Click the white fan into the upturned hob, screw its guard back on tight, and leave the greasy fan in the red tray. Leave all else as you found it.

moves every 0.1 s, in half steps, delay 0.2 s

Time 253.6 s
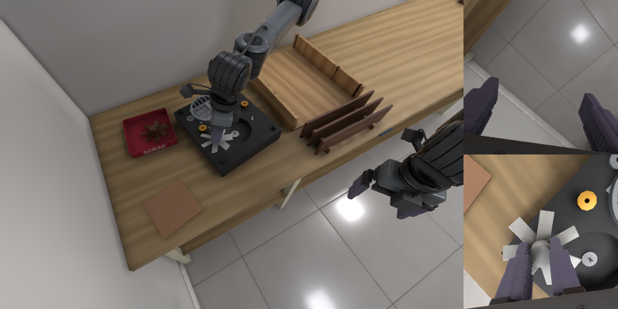C559 R494626354479598499499500600023e551573429 L579617292500600500590500456094e650568349

R542534554
R522536527
R510532510e510500503
R502518501e506500495
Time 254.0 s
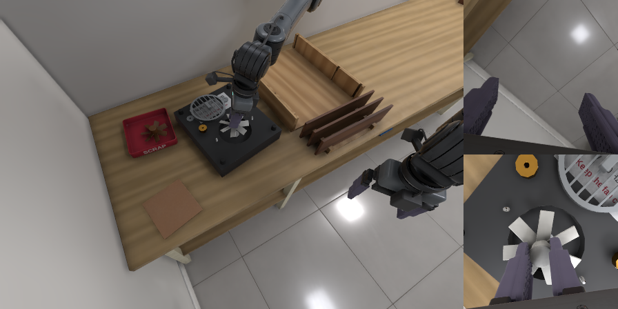C559 R501633364479598500499500600023e558572442 L579617292500600500590500456094e650568349

hold
hold
hold
R500510500
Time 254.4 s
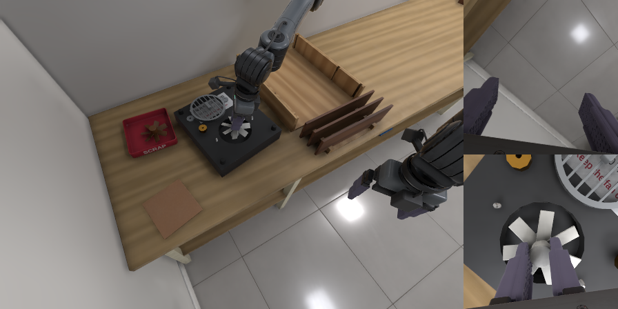C559 R501635364479598500499500600023e559572442 L579617292500600500590500456094e650568349

R500520500
R498524499
R498526499
R500524500
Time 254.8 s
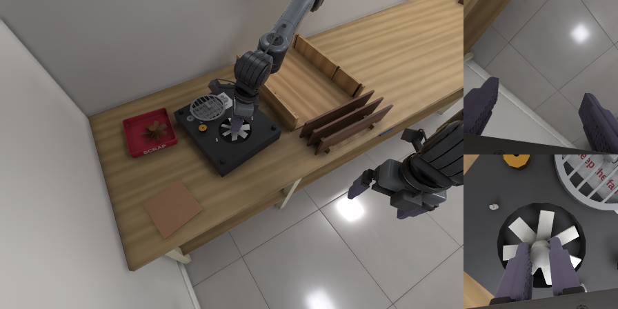C559 R501639364479598500499500600023e559572441 L579617292500600500590500456094e650568349

R502522501
R500520500
R500518500
R502522501
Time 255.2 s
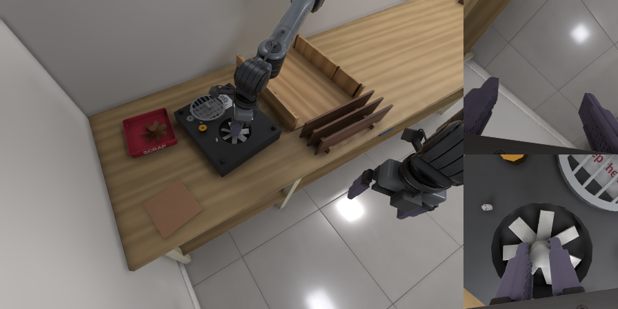C559 R501643364479598500499500600023e559572440 L579617292500600500590500456094e650568349

R502528501
R502530501
hold
hold
R502522501
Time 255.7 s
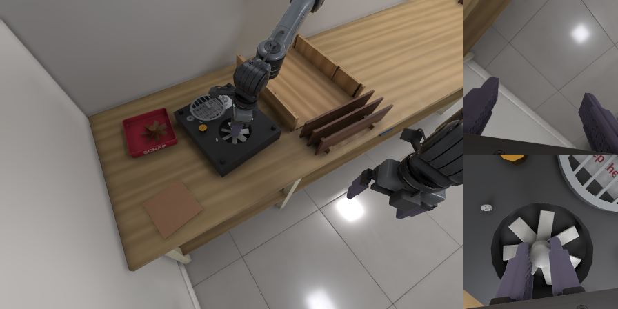C559 R501643364479598500499500600023e559572440 L579617293500600500590500456094e650568349

R502514501
R502506501
R502498501
hold
hold
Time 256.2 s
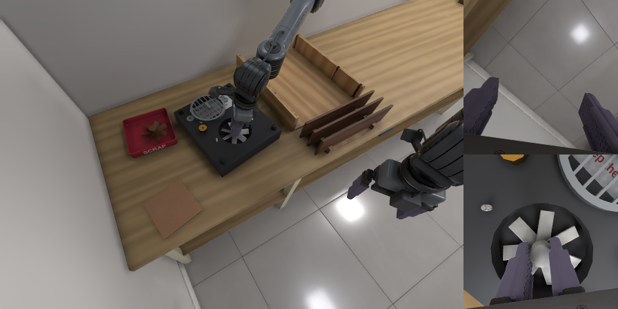C559 R501643364479598500499500600023e559572440 L579617292500600500590500456094e650568349

hold
hold
R502500501500500500513
hold
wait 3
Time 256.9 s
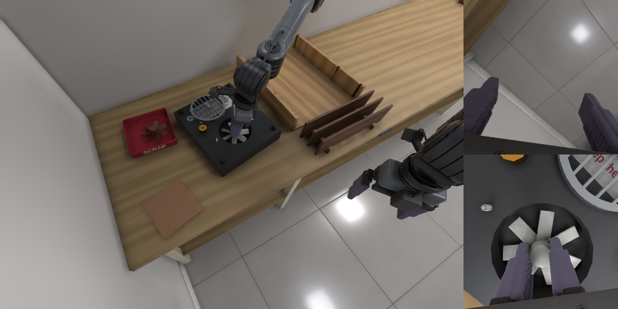C559 R501643364479598500499500600023e559572440 L579617292500600500590500456094e650568349

hold
R498500499
hold
hold
R500488500498508499500
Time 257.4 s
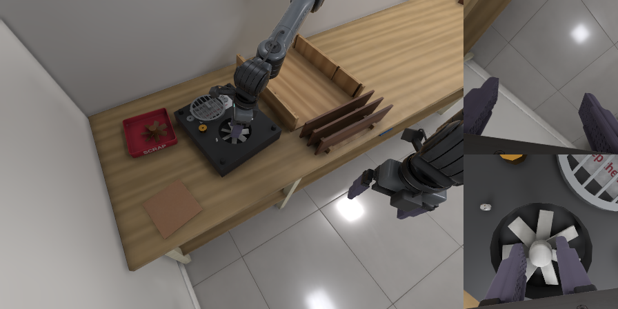C559 R501643364479598500499500600036e559572440 L579617292500600500590500456094e650568349

R500472500496516499500
R498456503494528501500
R491446508493538500490
R476456522492544494500
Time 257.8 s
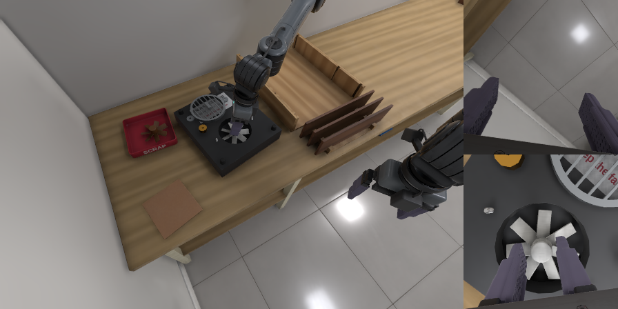C559 R501637365479598500511503599036e560572441 L579617292500600500590500456094e650568349

R460474540491548488500
R441488561492556484500
R427494575493564482500
R430496572496560482500
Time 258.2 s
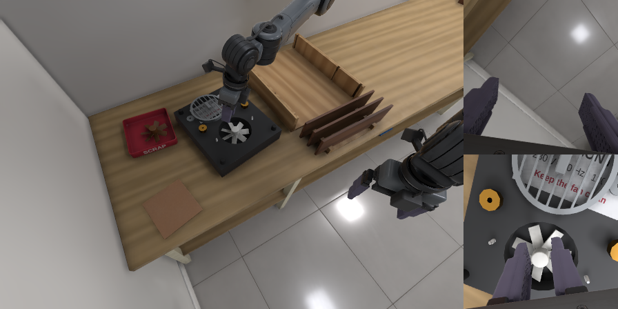C559 R493630373487599500547506588026e566573434 L580617292500600500590500456094e650568349

R443496562498550483500
R460498542500536490500
R476498525501522496500
R489500512501510498500
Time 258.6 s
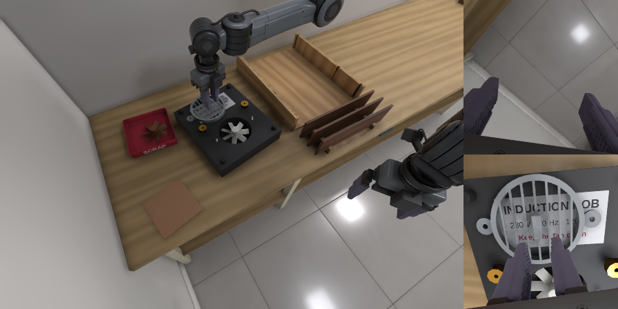C559 R480630386499600500577501564026e563574424 L579617292500600500590500456094e650568349

hold
hold
hold
R500514500
R497528500
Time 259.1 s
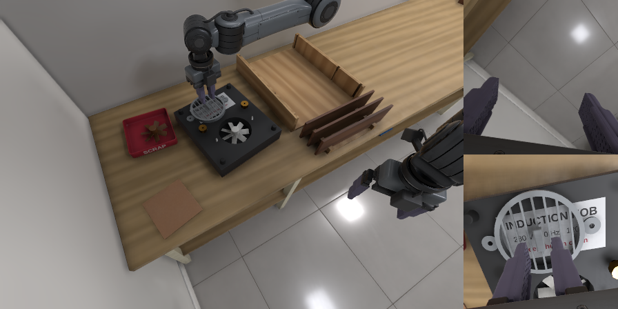C559 R479630388500600500580500560026e561574424 L579617292500600500590500456094e650568349

R498536499
R498534499
R500522500
R500510500
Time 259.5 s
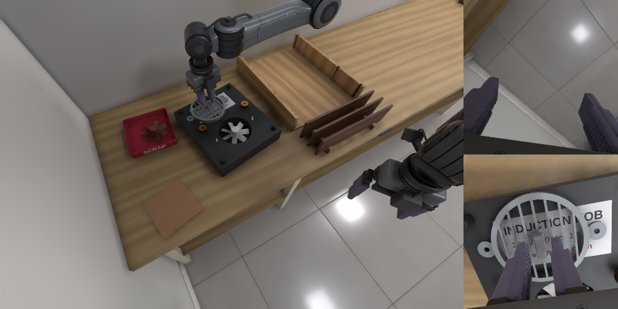C559 R478636388500600500580500560026e562574421 L579617292500600500590500456094e650568349

hold
hold
R500500500500500500474
hold
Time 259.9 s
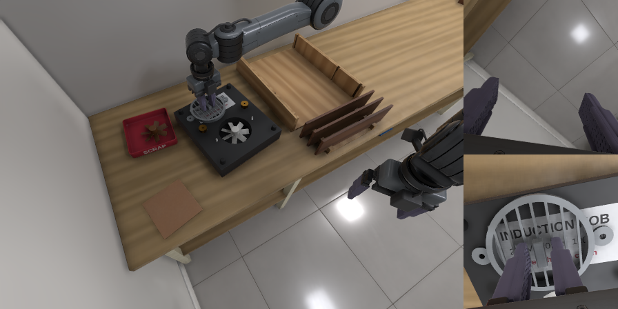C559 R478638388500600500580500560026e562574421 L579617292500600500590500456094e650568349

hold
hold
hold
hold
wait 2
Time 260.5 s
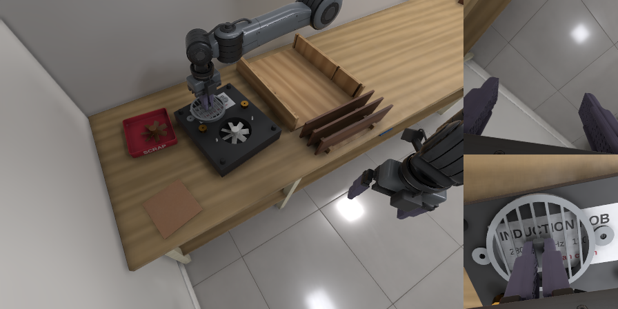C559 R478638388500600500580500560010e562574421 L579617292500600500590500456094e650568349

R500488500
R501476498
R504466498
R510462493
R527474481
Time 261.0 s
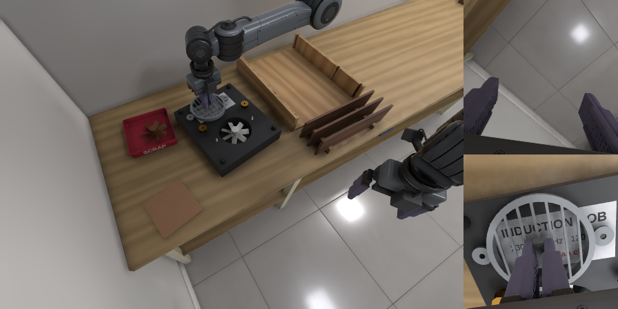C559 R479634388500600500580500560010e562574423 L579617292500600500590500456094e650568349

R544488468e512500517
R556496460e515500519
R558500461e517500518
R545500471498502499500
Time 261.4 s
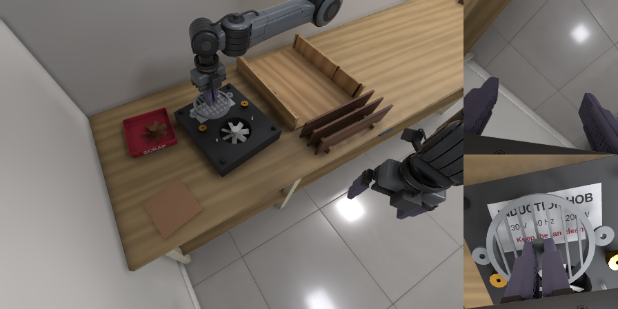C559 R487629381500600500580500560010e565574427 L579617292500600500590500456094e650568349

R527500481
R513500490
hold
hold
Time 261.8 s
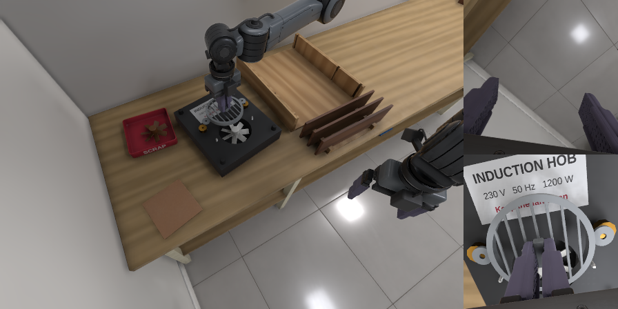C559 R494629377500600500580500559010e567574429 L579617292500600500590500456094e650568349

hold
R507502488
R515504474
R526506457
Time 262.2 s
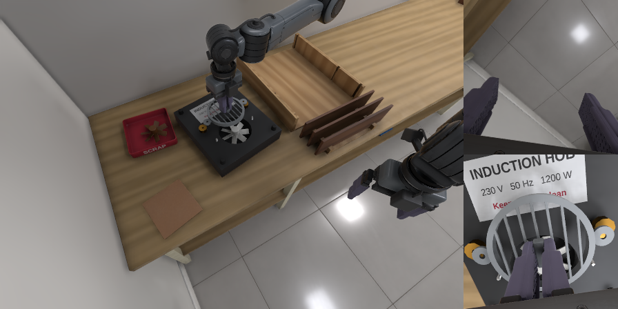C559 R495630376500600499580500559010e567574428 L579617292500600500590500456094e650568349

R533508447
R527512455
R516514472
R507518488500500500500
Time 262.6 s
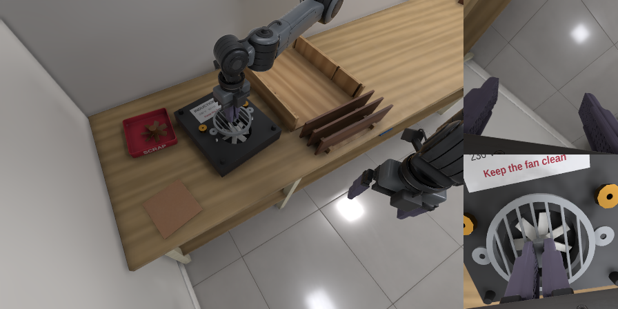C559 R501632366500600500580500560010e566574427 L579617292500600500590500456094e650568349

R502520497
R500522500
R500522500
R500516500
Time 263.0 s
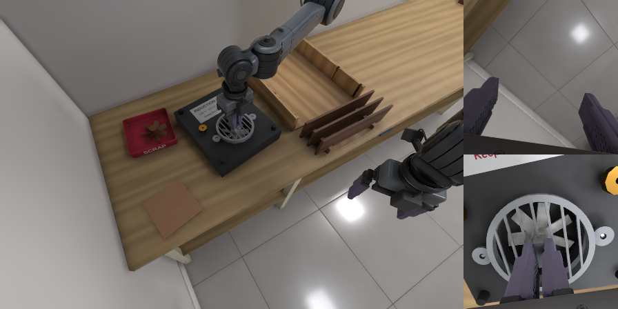C559 R502636364500600500580500560010e566574425 L579617292500600500590500456094e650568349

hold
hold
hold
R502502501500500500515
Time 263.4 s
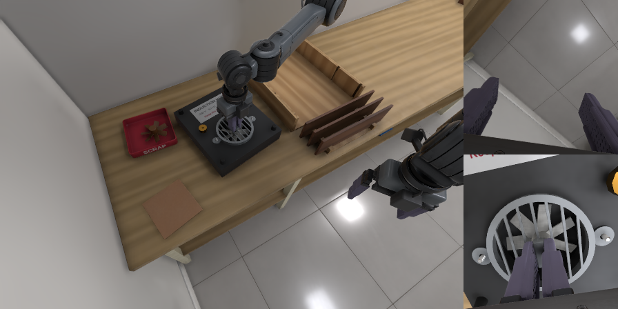C559 R502638364500600500580500560010e567574425 L579617292500600500590500456094e650568349

hold
hold
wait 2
R500500500
hold
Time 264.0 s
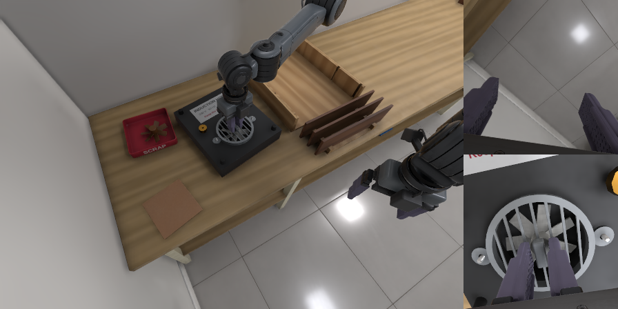C559 R502638364500600500580500560025e567574425 L579617292500600500590500456094e650568349

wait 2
R500488500500490500500
R500474503500480500510
R503466512500468500500
R509464527500456500500
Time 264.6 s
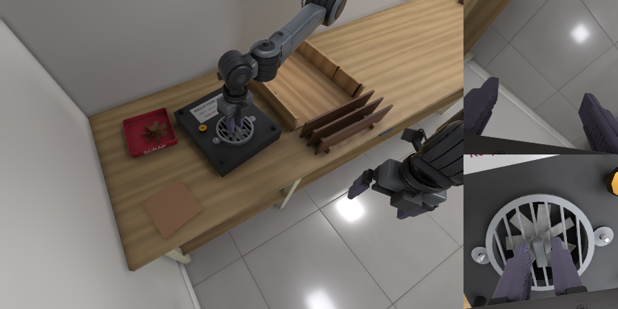C559 R502635365500600500576500565025e567574426 L579617292500600500590500456094e650568349

R520474556500446500500
R531488579500438500500
R532494587500438500500
R528496579500444500500
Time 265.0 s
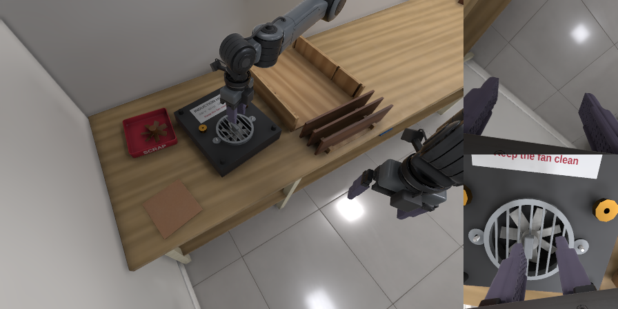C559 R505630373500600500550500587035e575573434 L579617292500600500590500456094e650568349

R520496556501458498500
R512498534501474498500
R503498515500488500500
R502500504
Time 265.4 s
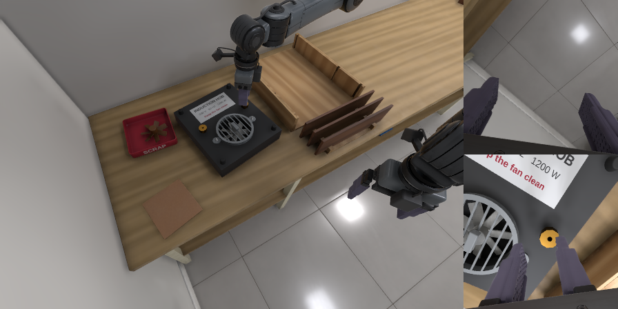C559 R511629388500600500515500599035e587570437 L580617292500600500590500456094e650568349

hold
hold
R500508500
R500518500
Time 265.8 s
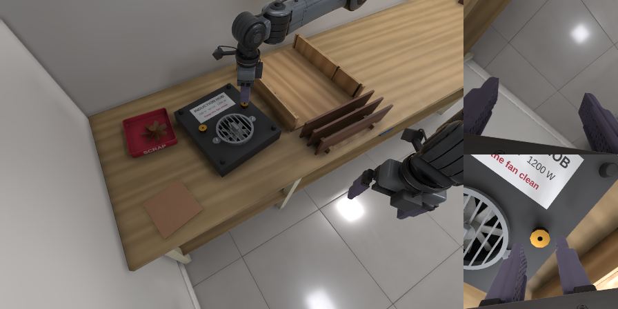C559 R511629389500600500512500599035e588570437 L579617292500600500590500456094e650568349

R498530499
R498538499
R500534500
R500524500
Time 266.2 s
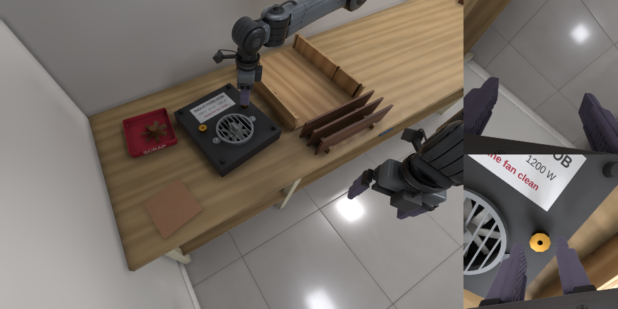C559 R511634389500600500512500599035e587570437 L579617292500600500590500456094e650568349

R500514500
R500508500
hold
hold
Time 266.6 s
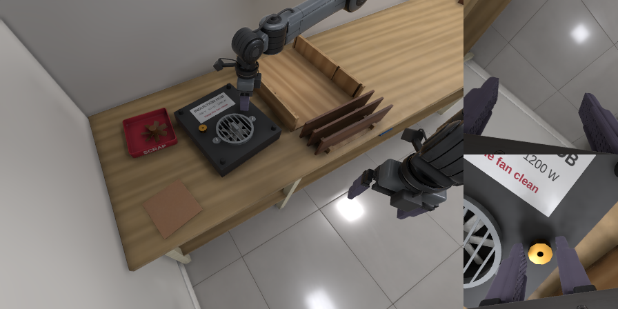C559 R511638389500600500512500599035e587570436 L579617292500600500590500456094e650568349

R500500500500500500464
hold
hold
hold
hold
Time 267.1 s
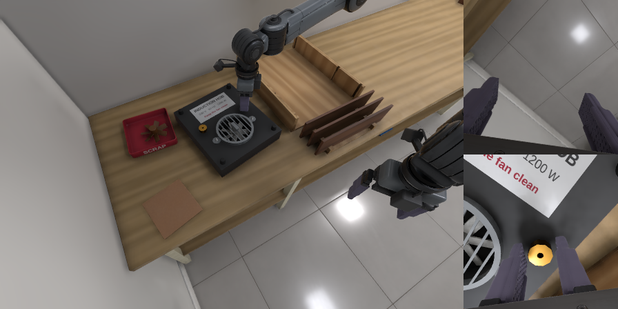C559 R511639389500600500512500599027e587570436 L579617292500600500590500456094e650568349

hold
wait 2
R500490500500496500500
R500476500500490500500
R501460498500470500500
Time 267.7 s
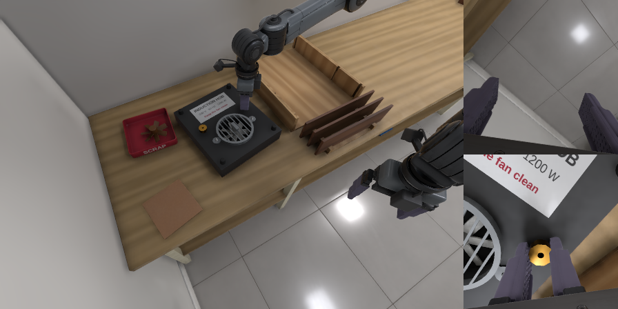C559 R511637389500600500510500600024e587570437 L579617292500600500590500456094e650568349

R502450494500450500500e502500504
R509458479500442500500
R515472464500440500500
R522486451500438500500
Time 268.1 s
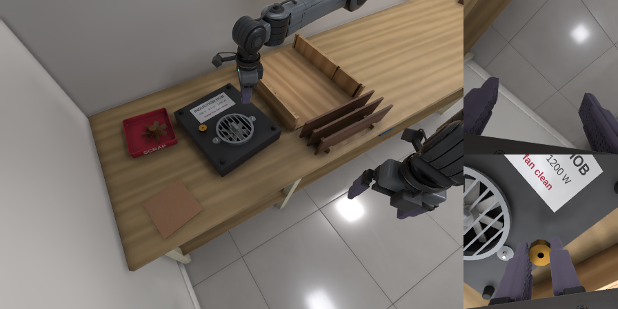C559 R512628386500600500473500596024e587570437 L579617292500600500590500456094e650568349

R524496445500442500500
R518500456500456500500e489504484
R511500473498474499500e500504480
R507500488500488497500e503502487
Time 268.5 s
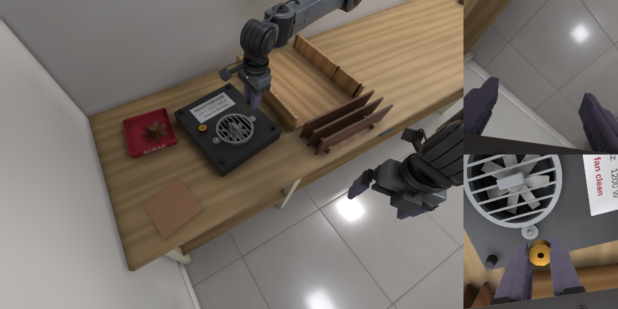C559 R516627377499600501441499581024e584571437 L579617292500600500590500456094e650568349

Re501500496
R499500502500500500500
hold
R500504500
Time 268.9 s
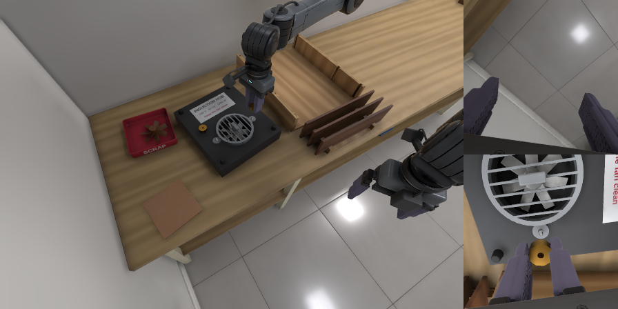C559 R517627376500600500436500577024e584571435 L579617292500600500590500456094e650568349

R500516500
R500528500
R500534500e492502501
R500534500e490502500
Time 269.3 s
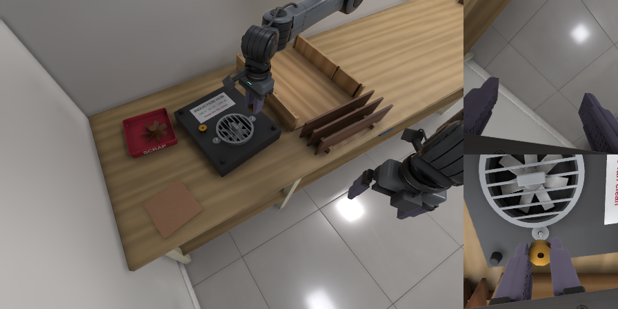C559 R517631376500600500437500577024e583571436 L579617292500600500590500456094e650568349

R500528500e488502503
R500522500e489502504
R499514502
hold
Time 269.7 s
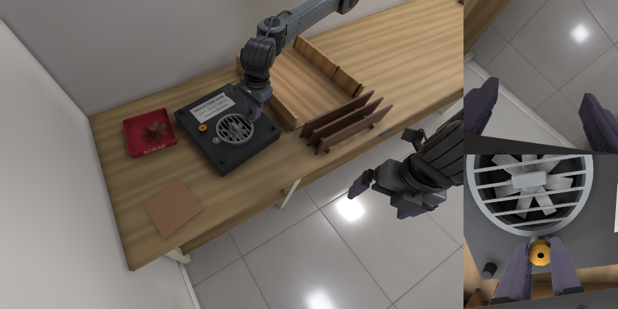C559 R517637375500600500436500577024e581572437 L579617292500600500590500456094e650568349

hold
R500504500500550500500
R500504500500600500500
R500504500500616500500
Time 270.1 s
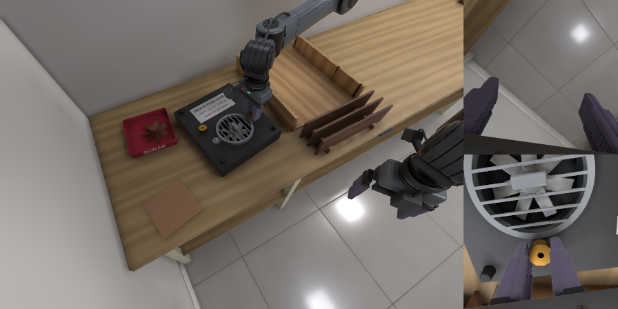C559 R517637375500600500449500586024e581571437 L579617292500600500590500456094e650568349

R500504500500618500500
R500504500500620500500
R502504501500620500500
R500504503500620500500
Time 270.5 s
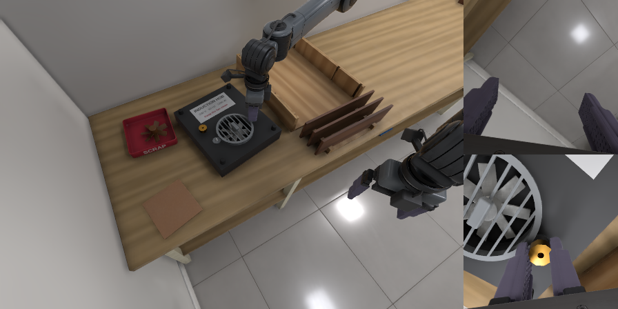C559 R517637375500600500534500594024e581571438 L579617292500600500590500456094e650568349

R500502503500620500500
R500502503500620500500
R502502501500620500500
R502502501500620500500
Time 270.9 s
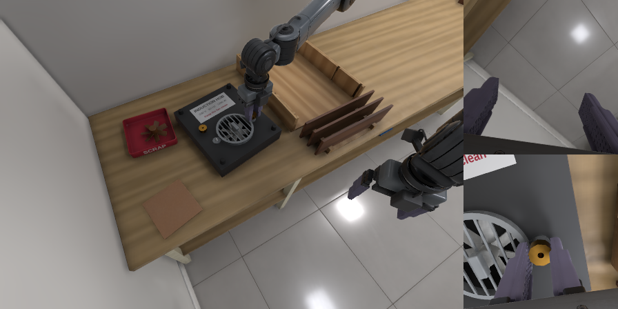C559 R517637375500600500595500533024e580571439 L579617292500600500590500456094e650568349

R502502501500620500500
R500502503500618500500e482506481
R500502503500618500500
R502502501500618500500
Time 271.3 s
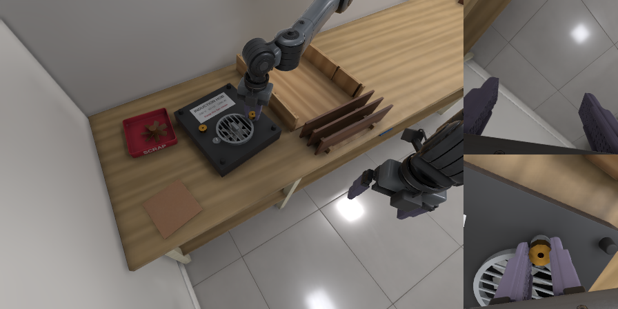C559 R517637375500600500578500437024e576572436 L579617292500600500590500456094e650568349

R502502501500618500500
R502502501500618500500e489504484
R502502501500618500500e496502492
R502502501500618500500e504500498
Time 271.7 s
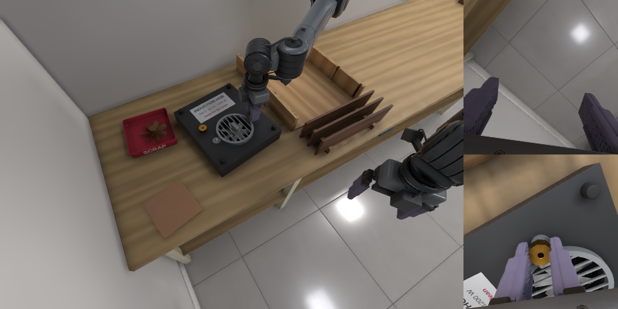C559 R517637375500600500510500401024e573573433 L579617292500600500590500456094e650568349

R502502501500618500500e503500500
R502502501500618500500e501500498
R502502501500618500500e503500500
R502502501500618500500e503500500
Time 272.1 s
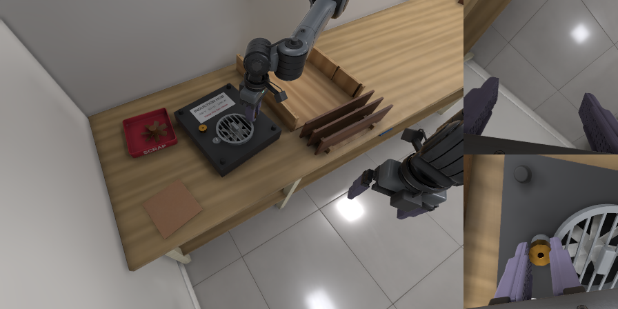C559 R517637375500600500429500430024e573573432 L579617292500600500590500456094e650568349

R502502501500618500500e503500500
R502502501500618500500e503500500
R502502501500616500500e501500498
R502502501500618500500e504500498
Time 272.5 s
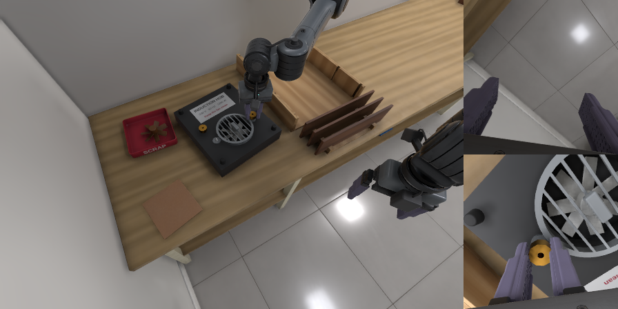C559 R517637375500600500403500523024e573573432 L579617292500600500590500456094e650568349

R502500501500618500500e504498498
R502500501500618500500e502500497
R500500500500610500510e496502495
R500500500500568500500
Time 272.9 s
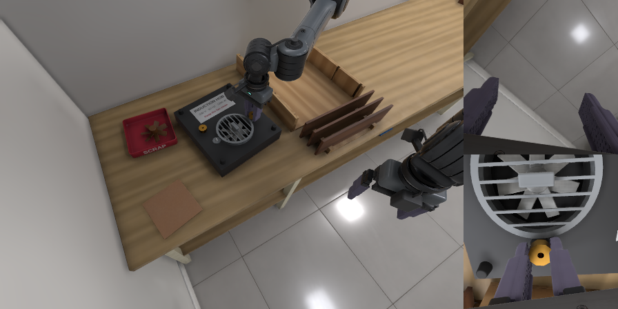C559 R517637375500600500448500585024e573573432 L579617292500600500590500456094e650568349

hold
hold
R502500501500500500500
hold
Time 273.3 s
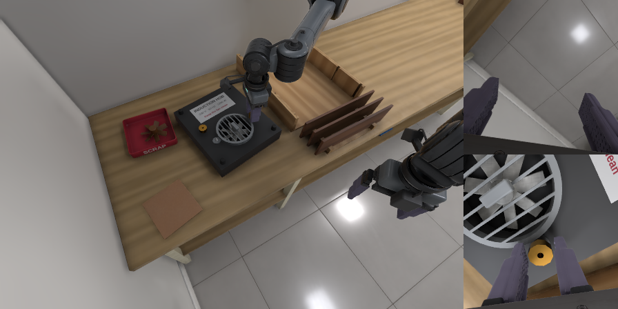C559 R517637376500600500475500597034e572574431 L579617292500600500590500456094e650568349

R500500500
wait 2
R500500500500450500500
R500500500500400500500
R500500500500384500500
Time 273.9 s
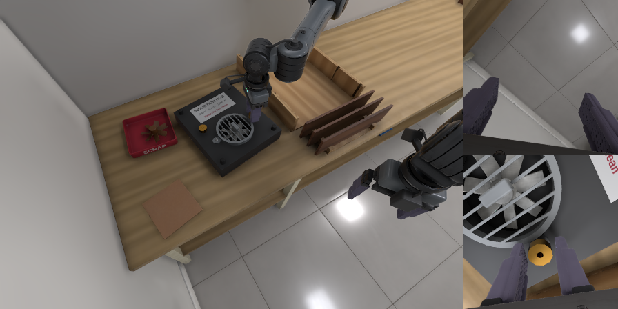C559 R517637375500600500471500596034e573573432 L579617292500600500590500456094e650568349

R500500500500382500500
R500500500500382500500
R500500500498382499500
R500500500498384499500
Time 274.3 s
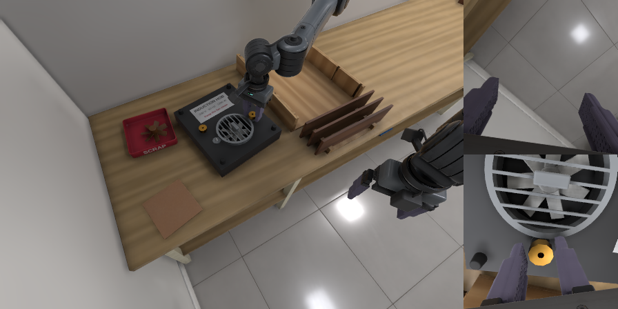C559 R517637376500600501404500527034e576572437 L579617292500600500590500456094e650568349

R500500500498384499500
R500500500499382502500
R500500500499382502500
R500500500500384500500
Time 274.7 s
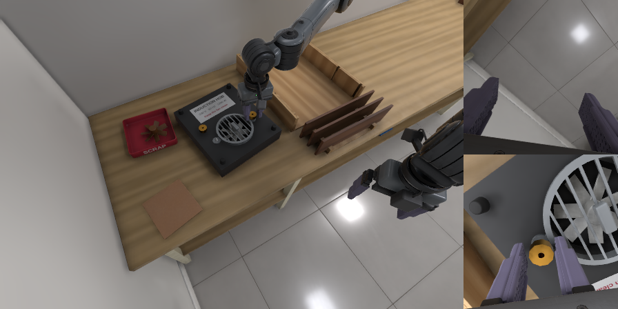C559 R517637376500600500419500442034e579572439 L579617292500600500590500456094e650568349

R500500500500382500500
R500500500500382500500
R500500500501384498500
R500500500501384498500
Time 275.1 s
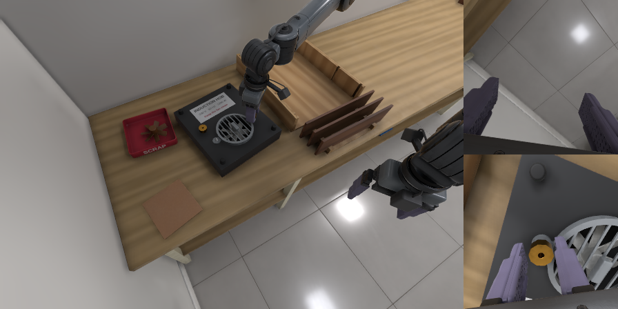C559 R517637376499600500484500401034e581571439 L579617292500600500590500456094e650568349

R501500498498382499500
R501500498498382499500
R500500500500384500500
R498500499500384500500
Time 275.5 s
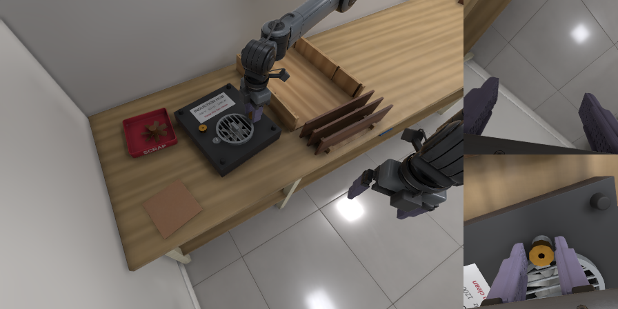C559 R517637376500600500567500426034e581571437 L579617292500600500590500456094e650568349

R500500500500382500500e483506479
R502500501500382500500
R499500502500382500500
R500500500501384498500
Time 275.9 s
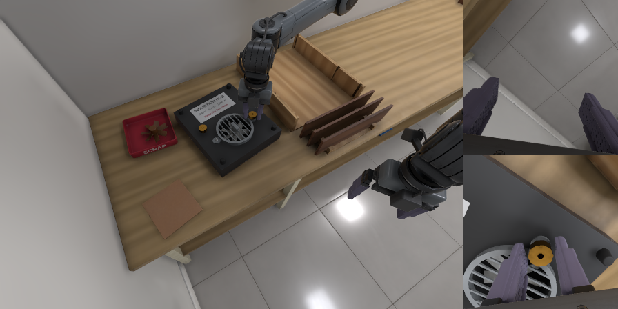C559 R517637376500600500600500506034e578573434 L579617292500600500590500456094e650568349

R501500498500382500500
R501500498500382500500e490502493
R499500502500382500500e502500497
R501500498501384498500e505500496
